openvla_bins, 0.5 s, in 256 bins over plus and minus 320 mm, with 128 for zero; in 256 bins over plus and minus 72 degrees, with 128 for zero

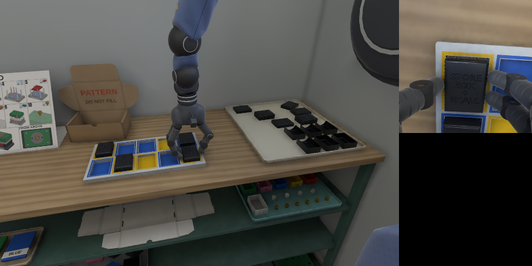R -33 58 827, 3 87 50, -98 12 -16, 56, tips 0 -40 176, 15 38 178, -15 39 178. Base. Camera 498, -2 -87 -49

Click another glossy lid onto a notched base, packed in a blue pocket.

132 113 122 128 128 128 140 128 123 128 128 133 128 128 133 128 128 128 128
